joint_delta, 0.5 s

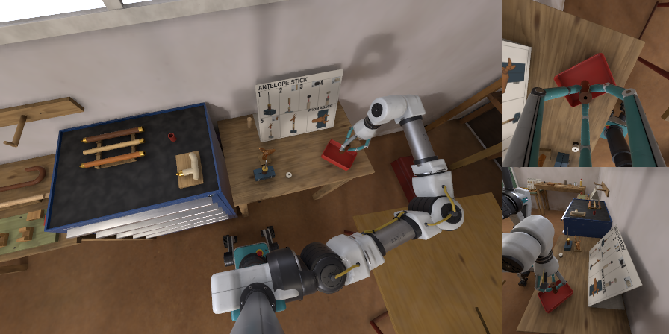R joints 119 82 -98 83 -89 101 11, 505 -542 902, 0 0 -100, -98 17 0, 19, tips 0 -15 199, 13 9 199, -14 8 199. Torso joints 218. Base. Camera 184 -21 1712, 35 -6 -93, -18 -98 -1

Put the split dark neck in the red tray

R471507490509499461502485t500513496i482491493m517489493 B500500500
